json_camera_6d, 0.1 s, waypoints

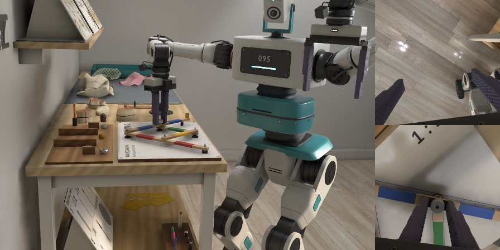R -106 -19 1698, -3 97 24, 64 -16 75, 34. L 374 -91 1155, -3 97 24, -76 -18 62, 128. Base. Camera 452, 3 -97 -24
{"right": {"position": [-0.106, -0.019, 1.698], "rotation": [-0.771, -0.177, 0.611, 0.635, -0.164, 0.755], "gripper": 0.034}, "left": {"position": [0.374, -0.091, 1.155], "rotation": [-0.647, 0.163, -0.745, -0.762, -0.183, 0.621], "gripper": 0.128}, "base": [0.000, 0.000, 0.000]}

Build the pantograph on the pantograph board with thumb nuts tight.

{"right": {"position": [-0.106, -0.018, 1.698], "rotation": [-0.908, -0.129, 0.398, 0.417, -0.203, 0.886], "gripper": 0.034}, "left": {"position": [0.374, -0.091, 1.155], "rotation": [-0.647, 0.163, -0.745, -0.762, -0.183, 0.622], "gripper": 0.128}, "base": [0.000, 0.000, 0.000]}
